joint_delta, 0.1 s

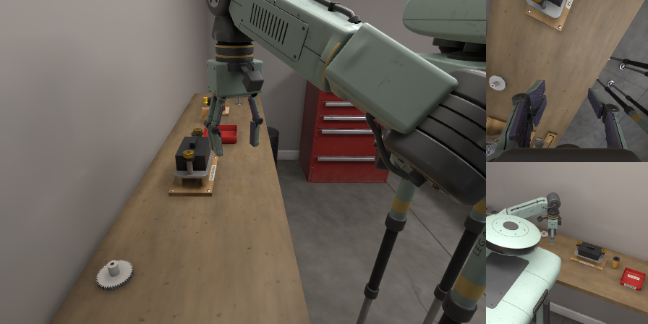R joints -69 110 58 114 -123 -108 9, 584 36 195, 0 0 -100, -91 -42 0, 68. Torso joints 609. Base. Camera 570 534 406, 0 -89 -46, -100 0 1

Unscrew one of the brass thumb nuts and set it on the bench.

R565492522470528500754471 B500500500
